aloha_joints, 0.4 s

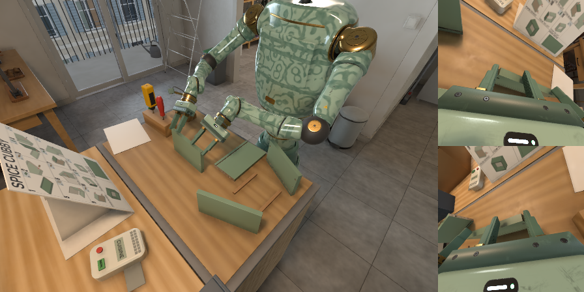R joints 44 33 -55 98 38 -59 -103, 590 -118 140, 72 32 -62, 11 -93 -35, 51. L joints 56 19 -77 96 29 -89 -54, 569 42 140, 79 -4 -61, 21 -92 33, 52. Torso joints 381. Base. Camera 847 576 704, -42 -60 -68, -82 58 -1
[0.980, 0.335, -1.348, 1.677, 0.515, -1.556, -0.941, 0.47, 0.764, 0.570, -0.960, 1.718, 0.668, -1.034, -1.803, 0.47, 0.381, 0.000, 0.000, 0.000]

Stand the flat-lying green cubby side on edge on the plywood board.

[0.977, 0.333, -1.354, 1.672, 0.500, -1.524, -0.940, 0.45, 0.762, 0.563, -0.964, 1.709, 0.672, -1.008, -1.810, 0.45, 0.380, 0.000, 0.000, 0.000]
